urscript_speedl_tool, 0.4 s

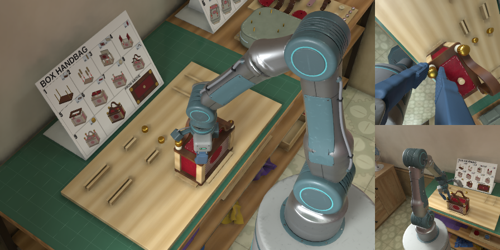R 38 1241 953, 0 99 16, -3 -16 99, 21. Camera 1404, 0 76 65, 100 0 0

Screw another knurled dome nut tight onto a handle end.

speedl(in_tool([0.000, 0.000, 0.000, 0.00, 0.00, 0.00]), a=5)
rq_move(154)
